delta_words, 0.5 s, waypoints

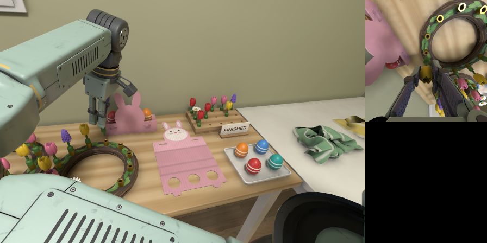R -215 323 450, -25 97 5, -17 0 -99, 24. Camera 455, 4 58 81, 100 -8 0

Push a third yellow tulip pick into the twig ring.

R left 1 down 15 near 1 tipaway 0 close 4
